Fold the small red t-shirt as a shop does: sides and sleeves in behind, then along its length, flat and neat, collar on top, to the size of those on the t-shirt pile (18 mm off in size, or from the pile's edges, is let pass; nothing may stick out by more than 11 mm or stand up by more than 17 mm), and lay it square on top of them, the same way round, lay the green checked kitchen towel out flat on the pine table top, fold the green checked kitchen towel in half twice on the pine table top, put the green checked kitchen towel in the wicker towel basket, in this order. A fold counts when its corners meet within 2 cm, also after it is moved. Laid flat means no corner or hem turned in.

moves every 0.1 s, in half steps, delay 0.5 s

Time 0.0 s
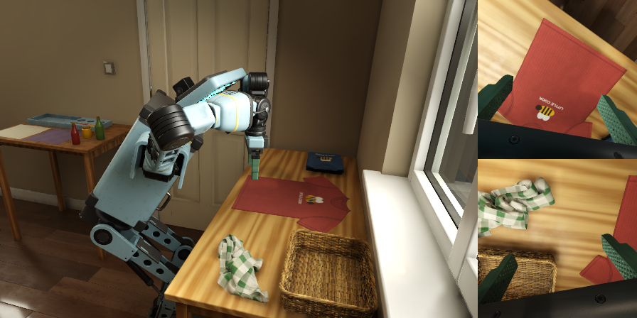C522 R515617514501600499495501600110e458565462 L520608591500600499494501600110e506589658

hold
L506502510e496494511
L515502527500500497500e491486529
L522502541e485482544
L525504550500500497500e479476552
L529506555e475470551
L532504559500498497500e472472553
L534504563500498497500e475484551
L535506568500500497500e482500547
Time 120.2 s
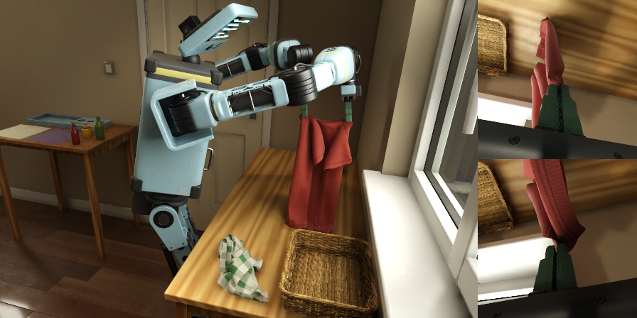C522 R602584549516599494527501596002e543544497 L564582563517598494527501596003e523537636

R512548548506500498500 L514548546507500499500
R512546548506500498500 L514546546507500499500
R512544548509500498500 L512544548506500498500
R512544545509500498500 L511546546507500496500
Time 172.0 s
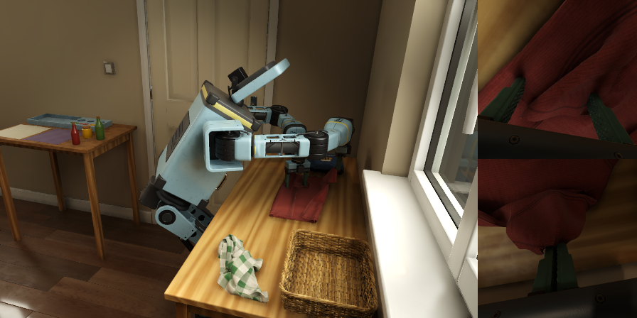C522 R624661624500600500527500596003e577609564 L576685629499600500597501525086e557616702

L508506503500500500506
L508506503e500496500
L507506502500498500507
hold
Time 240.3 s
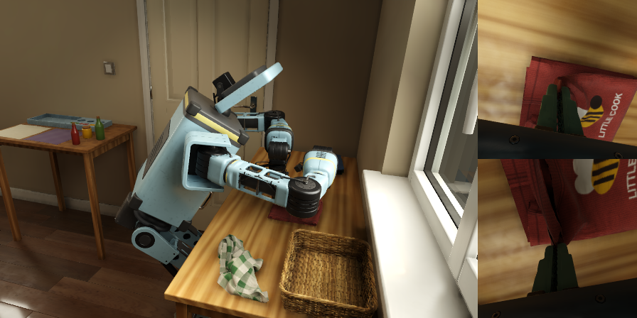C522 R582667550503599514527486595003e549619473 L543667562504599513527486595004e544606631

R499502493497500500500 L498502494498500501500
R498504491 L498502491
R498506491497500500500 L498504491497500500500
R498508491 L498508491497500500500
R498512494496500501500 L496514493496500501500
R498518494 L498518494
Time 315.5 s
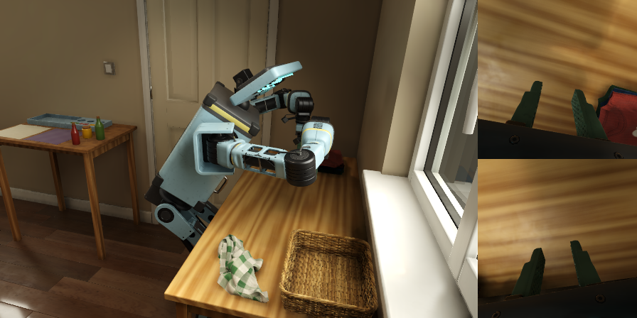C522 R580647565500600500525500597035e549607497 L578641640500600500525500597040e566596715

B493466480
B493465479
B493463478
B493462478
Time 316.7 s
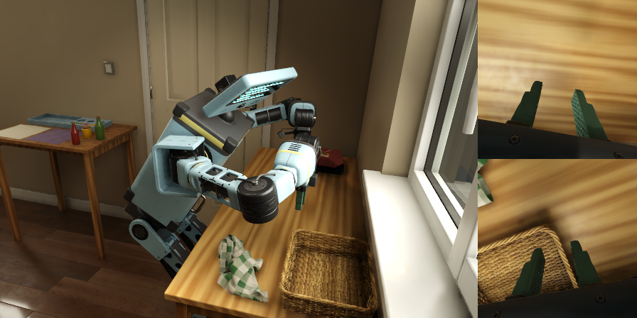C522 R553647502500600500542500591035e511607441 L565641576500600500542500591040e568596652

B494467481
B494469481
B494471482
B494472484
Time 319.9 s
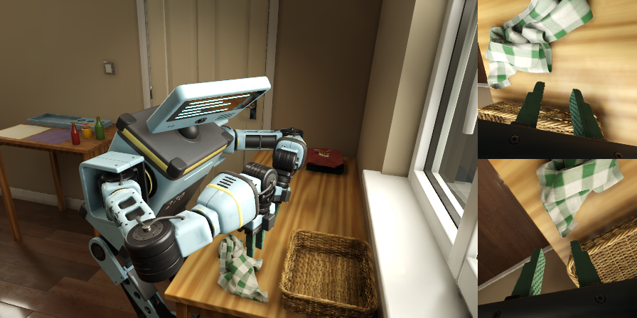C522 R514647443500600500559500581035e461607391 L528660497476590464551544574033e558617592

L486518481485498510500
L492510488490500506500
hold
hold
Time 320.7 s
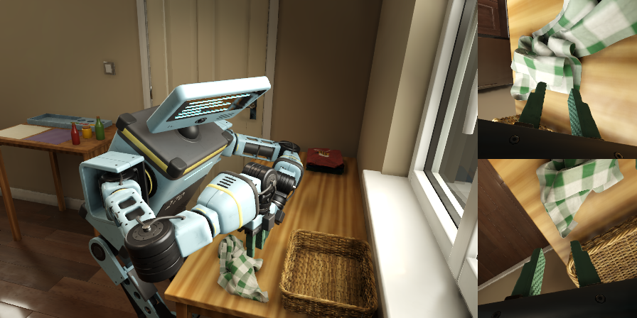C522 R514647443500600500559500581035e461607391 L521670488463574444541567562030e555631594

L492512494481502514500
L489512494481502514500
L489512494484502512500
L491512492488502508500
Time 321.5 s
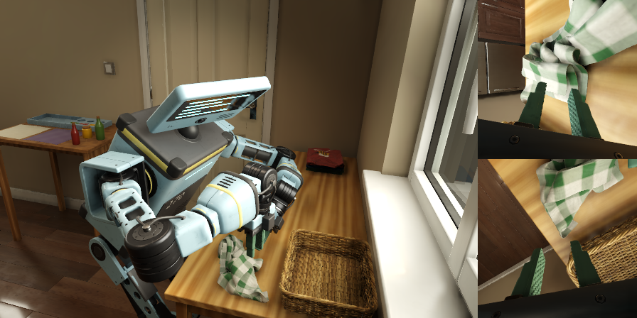C522 R514647443500600500559500581035e461607391 L518674486452556433532583546030e551641599

L491508489
hold
hold
L500500500
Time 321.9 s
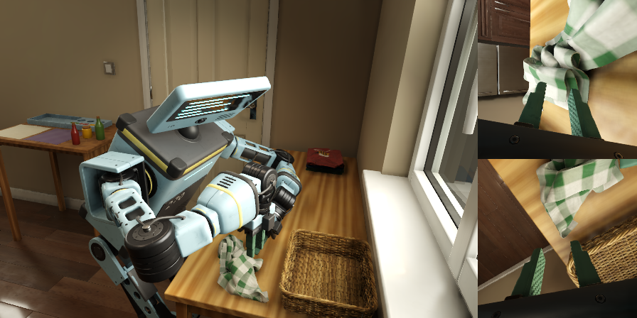C522 R514646443500600500559500581035e461607391 L517676484451553431531585543030e550643599

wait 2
L500502500
L501504502
L501506502
L503506500
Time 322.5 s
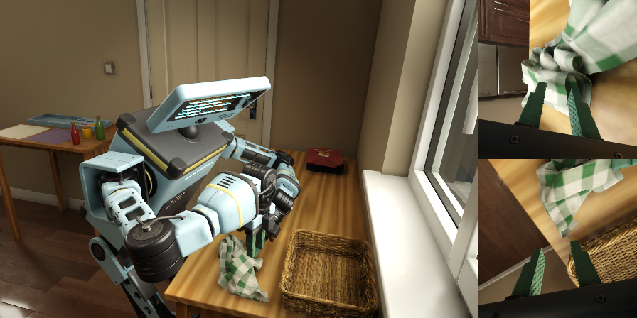C522 R514647443500600500559500581035e461607391 L515677483451553431531585543030e550644597

L500506497
L496506495
L495504494
L493504492500500500497
L492502491
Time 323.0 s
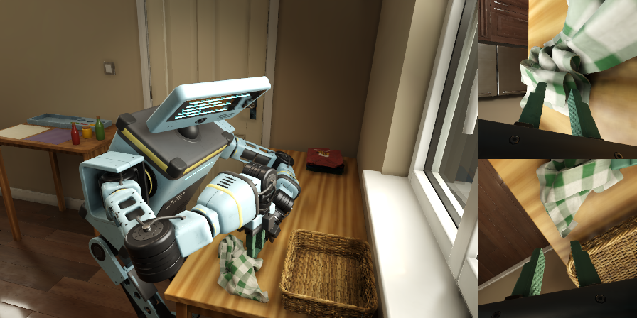C522 R514647443500600500559500581035e461607391 L516678483451553431531585543030e550645597

L492500491
L494500490
L494500490
hold
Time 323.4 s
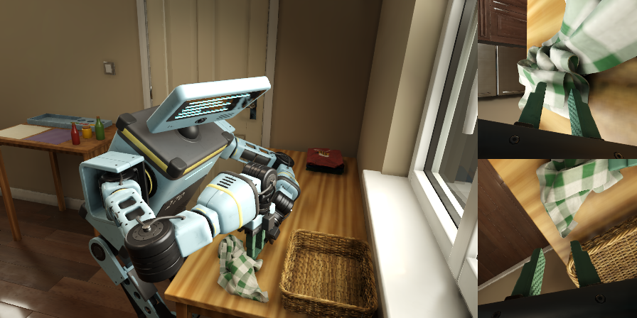C522 R514647443500600500559500581035e461607391 L515679482451553431531585543027e550646596

hold
hold
hold
L499498498
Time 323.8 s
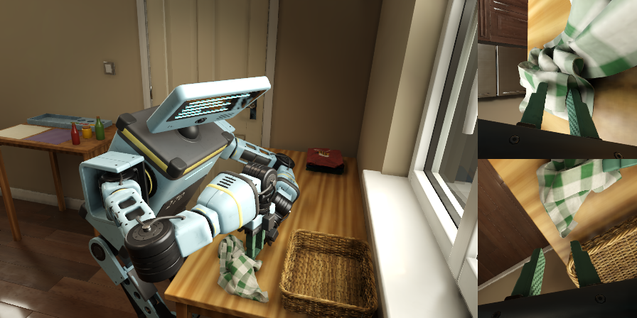C522 R514647443500600500559500581035e461607391 L513679480451553431531585543027e550646593

L497494500
L497492500
L499494498
L499494498
L497494500
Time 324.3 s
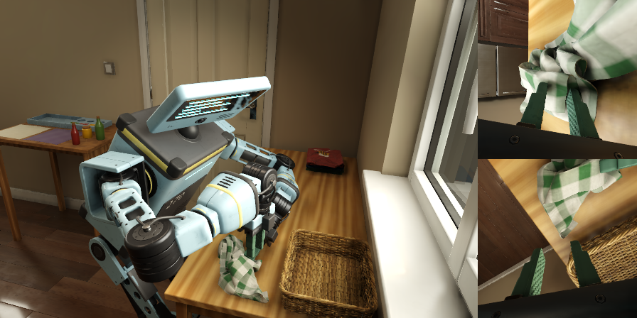C522 R514647443500600500559500581035e461607391 L513679479451553431531585543027e550646593

hold
hold
hold
hold
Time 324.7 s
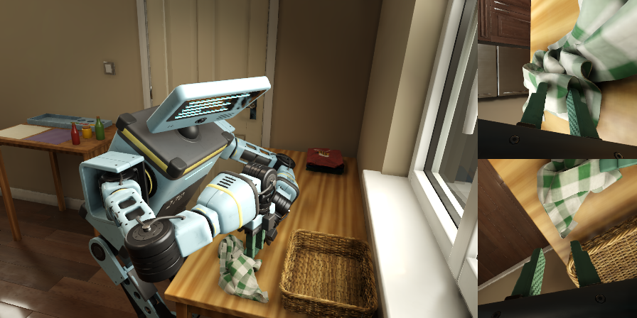C522 R514647443500600500559500581035e461607391 L512677479451553431531585543027e550646593

L504498505498500501503
L507496508497500503505
L508496509497500503500
L508496512497500503503
L505498512495500504500
L501500510494500505500
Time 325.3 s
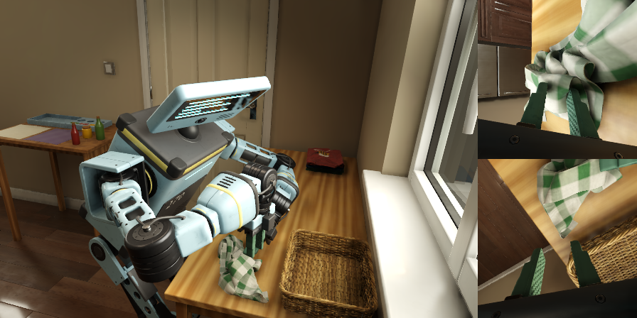C522 R514647443500600500559500581035e461607391 L512677479451553431531585543027e550645594

L497500508491500505500
L497498508491500505505
L497498508492500507500
L495498507494500505500
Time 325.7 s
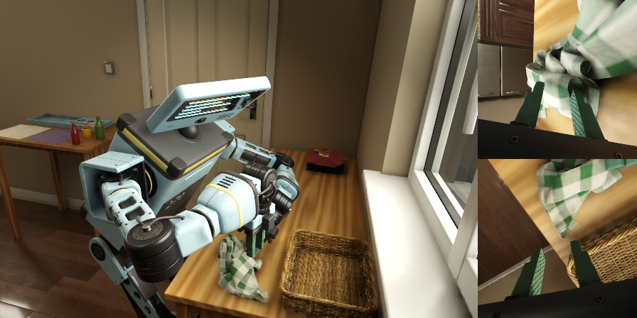C522 R514647443500600500559500581035e461607391 L514676482450549429529587540035e549646597

hold
L498500501498500501500
hold
hold
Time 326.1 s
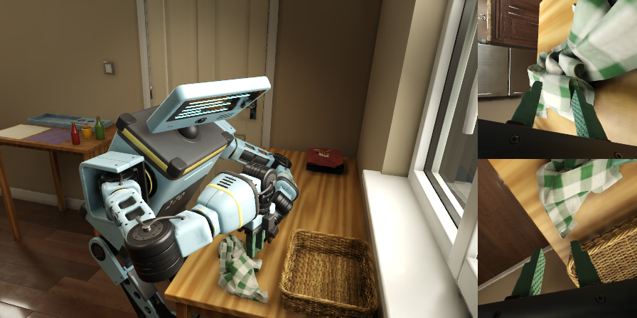C522 R514647443500600500559500581035e461607391 L513676484448544427525590535040e547649601

L502500499507496508504
L503498497513492515508e509486495
L502498496516490518500
L503498495518488518504
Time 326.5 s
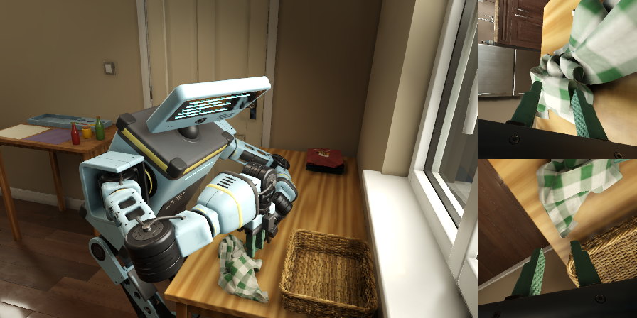C522 R514647443500600500559500581035e461607391 L513676484447541426524591533040e546650602

L503498495518488518500
L503496495514490517504
L500498494510492512500
L499498493508494509500
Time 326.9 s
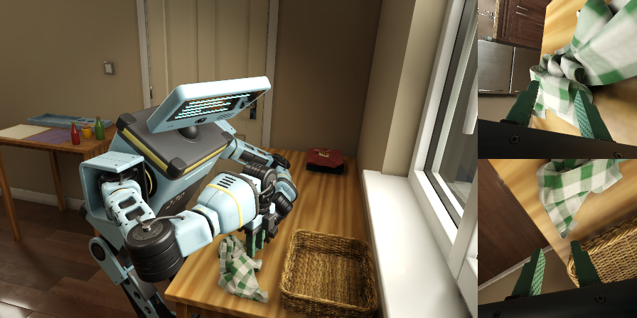C522 R514647443500600500559500581035e461606391 L513675484447541426515591540048e547648601

L496498493
L496500493
L495500491
L494500490
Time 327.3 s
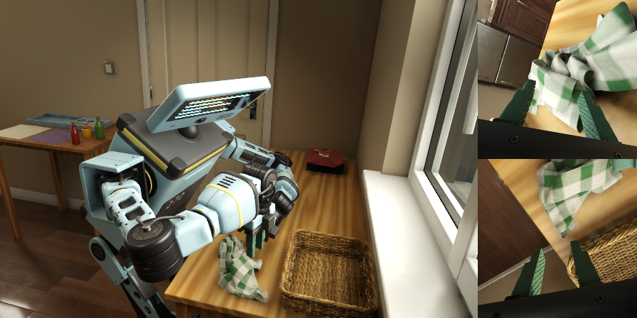C522 R514647443500600500559500581035e461607391 L514675483448543427500586551056e549646599

L494500490
L492500491
L492500491
L493500492
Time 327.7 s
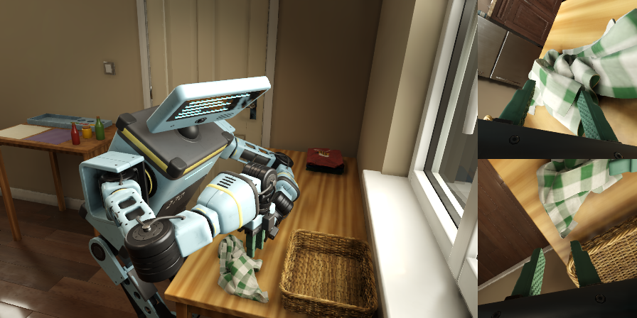C522 R514647443500600500559500581035e461607391 L513675481448544427496585553056e549646597

hold
hold
hold
L502502499
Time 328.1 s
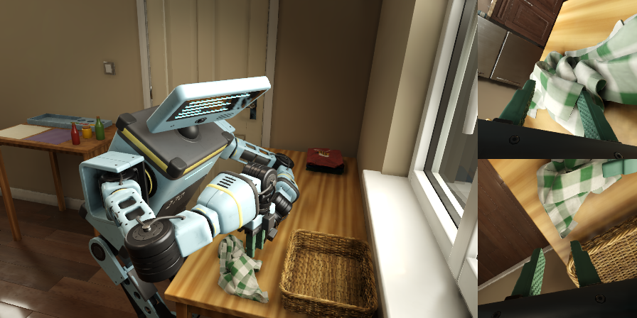C522 R514647443500600500559500581035e461607391 L511675479448543427496585553056e550646595

L503502497
L503502497
L506502498
L506502498
L506502498
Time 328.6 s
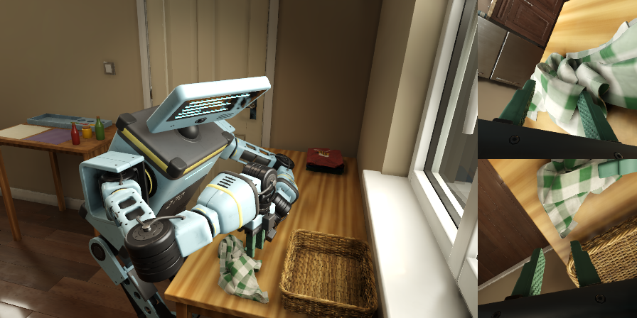C522 R514647443500600500559500581035e461607391 L511675478448544427496585553056e550647594

L506502498
L506502498
hold
hold
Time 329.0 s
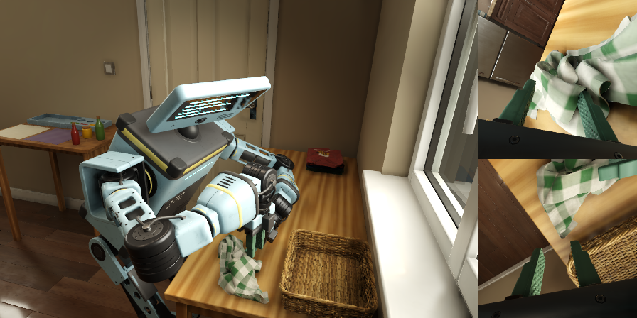C522 R514647443500600500559500581035e461607391 L512675477448544427496585553056e549647594

hold
R499500496500490500500 L499502498506502495500
R499502490500480500500 L496504498511504491496
R500502487500476500500 L496504498512506487500
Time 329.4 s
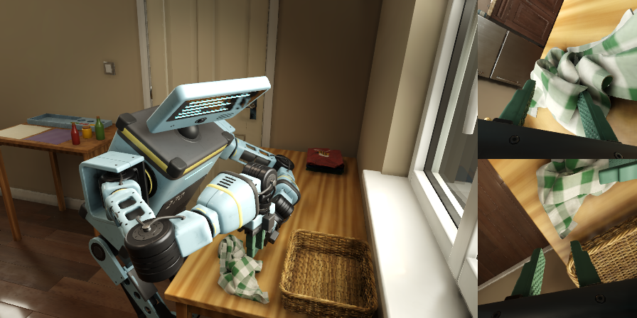C522 R514647443500600500559500581035e461607391 L513676477448544427496585553056e549647593

R500502487500476500500 L497504500514506485500e519466476
R498502486500474500500 L497506500515506484500
R497504484500472500500 L497506500514506483495
R497504484500470500500 L497506500516506481500
R498504483500470500497 L497506500517508483497
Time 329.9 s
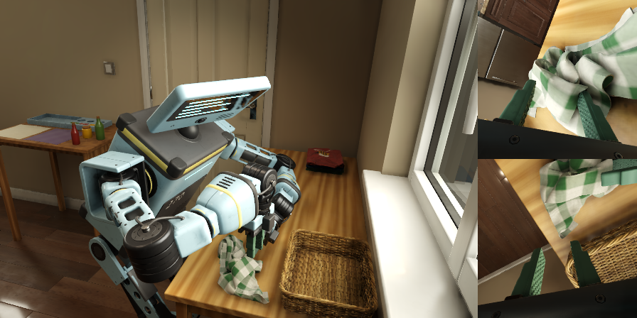C522 R514647442500600500551500586035e460607391 L513676477448550430501582557052e552644590

R499502480500470500500 L497506500518508482500
R499502480500470500500 L498508501518508482495
R497504481500468500500 L498506501518508482500
R497504481498468501500 L498506501519508479497
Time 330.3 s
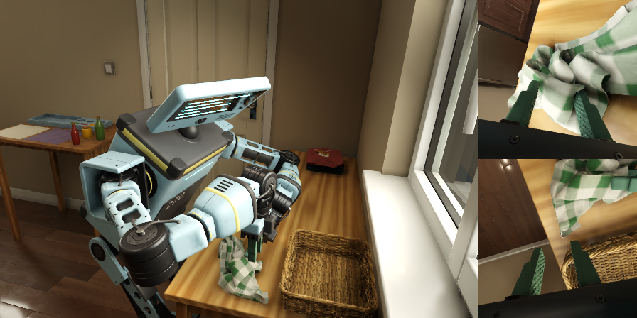C522 R514648438500600500529500596035e457609390 L512678477453565440516573567047e555637584

R497504479498468501500e488496495 L498508501519508479500
R499502480500468500500 L498508501520508480497
R497502481500468500500 L497506503518506482500e501464455
R497504481500470500497 L500506503517506480497
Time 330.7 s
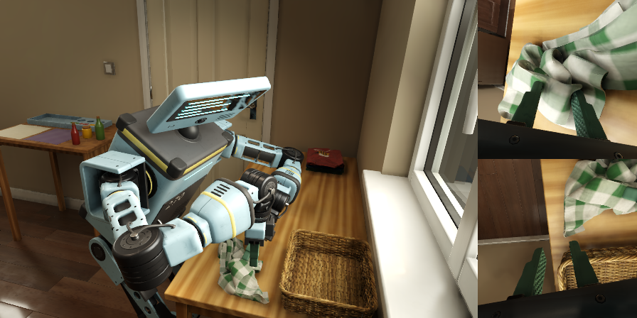C522 R513648435501600500508500600032e455610388 L511679477459577451528562574039e557631575

R497504481500470500500 L501506502517508480500
R497504481500470500500 L500504500518508482500
R498502483500470500500 L498504501517506483500
R500502484500472500500 L498504501515506484500
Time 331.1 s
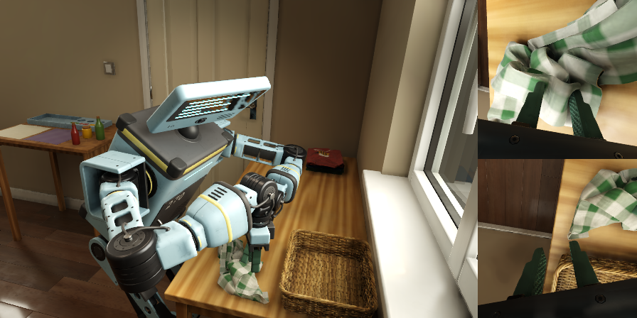C522 R513649430500600500480500598032e452610387 L511680477471590467541543580033e557624565

R500502484500474500500 L498504501515506484500
R498502486500476500500 L498504501514506485503
R498502489500476500500 L500502500512506487500
R499502490500478500500 L500502500511506488500
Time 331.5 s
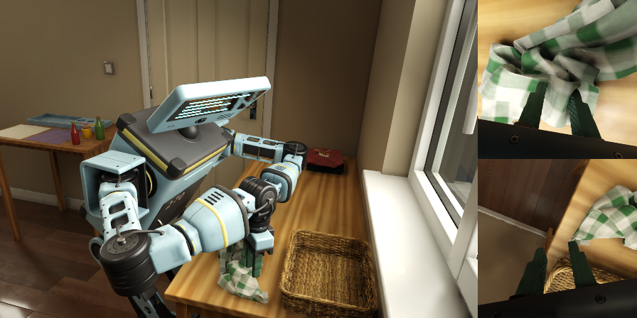C522 R512650426500600500461500592029e449611386 L511681477481596479550528582030e556618555

R500502494500488500500 L500502500506502492497
R499500498500496500500 L500502500502500499500
R500500500 L500500500500500500490
hold
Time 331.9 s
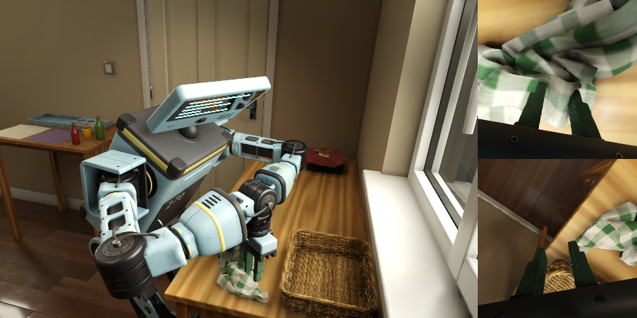C522 R512650423500600500443500582029e447612385 L511682477492599490556513582033e553614547

L500500500500500500510
hold
hold
hold
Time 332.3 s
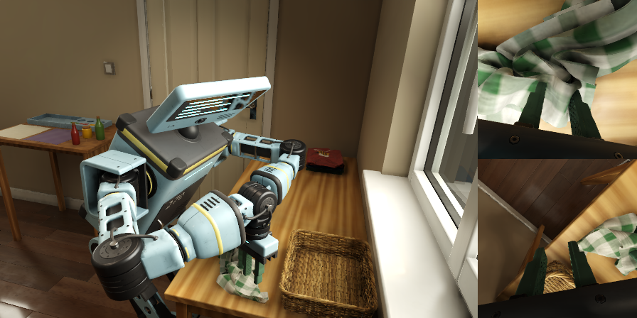C522 R512650422500600500436500577029e447612385 L510682477496600494558507581024e552614545

hold
hold
R501500502
hold
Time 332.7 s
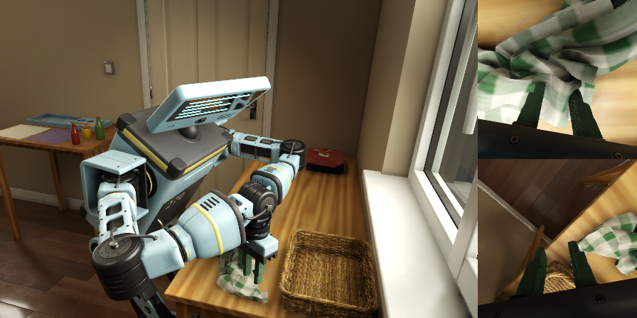C522 R512650422500600500436500577029e447612385 L510682477496600494558507581032e552613545

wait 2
L500500500500500500490
L501500502500500500490
L501500502500500500490
L501498502500500500490
L503498503
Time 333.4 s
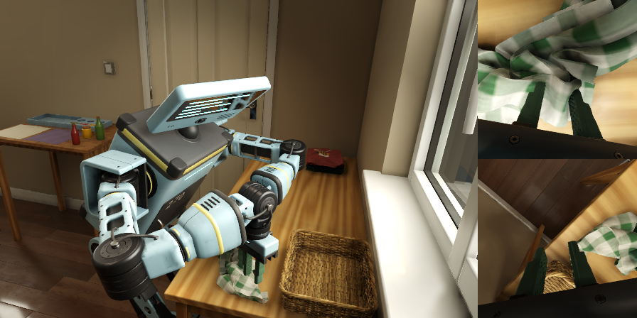C522 R512650422500600500436500577029e447612385 L510682477496600494558507581032e552613545

L503500503500500500494
L501500504500500500494
hold
L501500502
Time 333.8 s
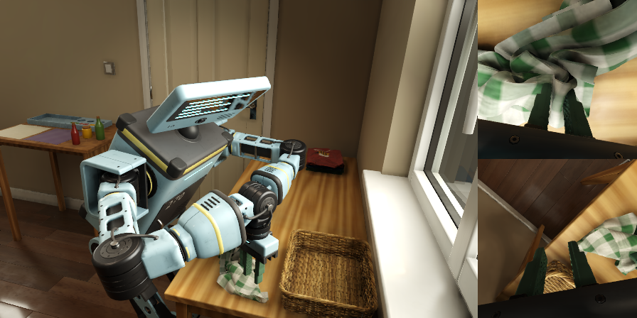C522 R512650422500600500436500577029e447612385 L511682478496600494558507581013e552613545

L501500502500500500495
hold
hold
hold
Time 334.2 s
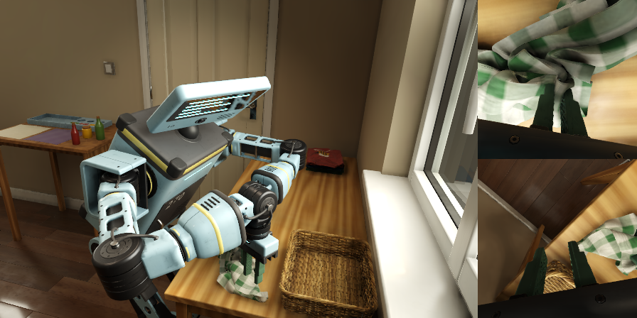C522 R512650422500600500436500577029e447612385 L511682478496600494558507581010e553613546

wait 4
L500492503498508501500
L500482506497514500500
L501476507496518501500
L499474508496518501500e506480516
L499472511496518501500
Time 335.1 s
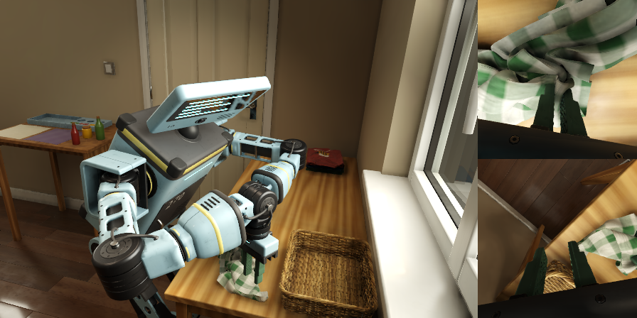C522 R512650422500600500436500577029e447612385 L511682479496600494558507581009e553613546

L501470510497520500500
L501470510497520500500
L499472508496518501500
L499476508496518501500
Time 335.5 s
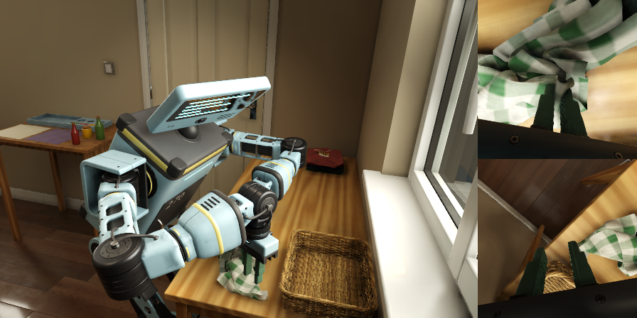C522 R512650422500600500436500577029e447612385 L511678480495600492566509574009e554610549

L499482508498516501500
L500490503498508501500
hold
L500500500500500500500
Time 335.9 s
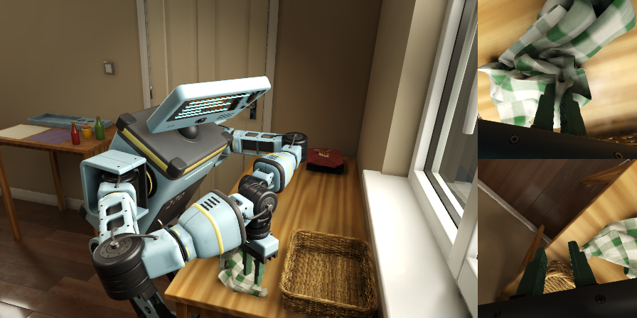C522 R512650422500600500436500577029e447612385 L511671482494599490577511563009e555607553

hold
R500500503
R501502507500492500500 L499498508497500503500
R502506514500482500500 L500498516494498505500
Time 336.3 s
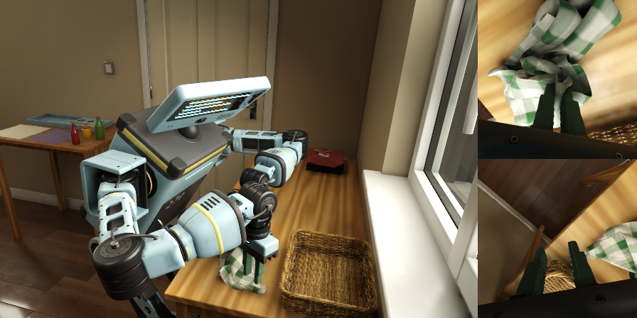C522 R512650422500600500436500577029e447612385 L511668483492599489582513556009e556606555

R503508521500478500500 L500496521492498507500
R504510523500478500500 L500494524492498507500
R504510526500478500500e515500505 L499494527492498507500
R504512529500476500500e517496507 L498496528491498508500
R504512529500474500500 L498494531491498508500
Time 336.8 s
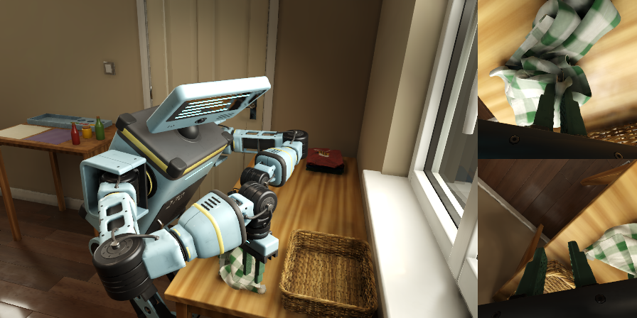C522 R512651423500600500431500573029e448612386 L511668485490599486581516556009e557607558

R505512530500474500500 L499494533491498508500
R505514533500474500500 L500494534491498508500
R505514533500474500500 L500494534491498508500
R505514533500474500500 L499494535492498509500
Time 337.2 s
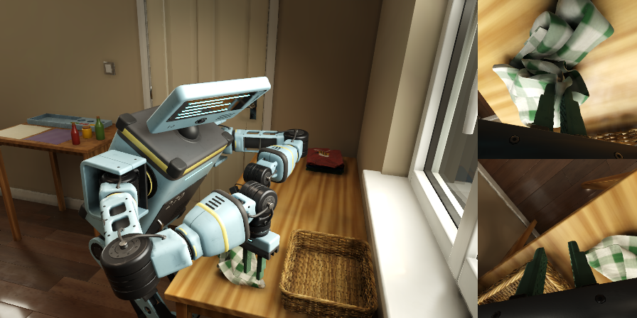C522 R513654430500600500418500558029e451612387 L511666492485597479579525556009e558609568

R505514533500474500500 L499492535492498509500e494502558
R505514533500474500500 L500492534492498507500
R503512531500474500500 L500494534492498507500
R505512530500476500500 L500494531491498508500
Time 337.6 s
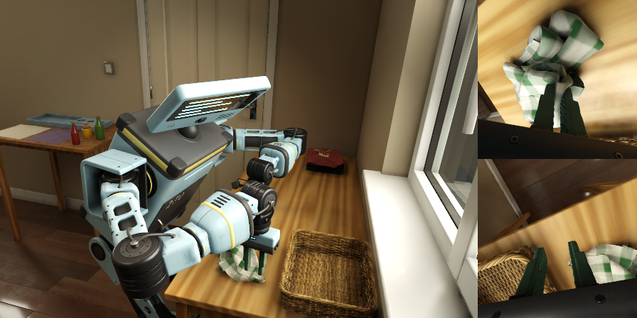C522 R514656436500600500409500542029e456614389 L511665498480594473577532555009e559611580

R504512529500476500500 L499494530491498508500
R504512526500476500500 L499494527492498507500
R504510523500478500500 L500494524492498507500
R503508521500480500500 L500494521492498507500
